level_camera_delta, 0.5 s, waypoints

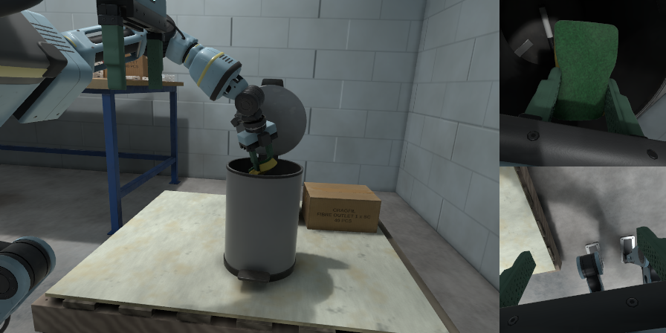R -158 0 470, 0 100 0, -11 0 -99, 110. L 54 234 970, 25 93 27, 81 -35 47, 44. Camera 737, 1 25 97, 100 -4 0

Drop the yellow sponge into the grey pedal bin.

R500500500 L505513502501501499536
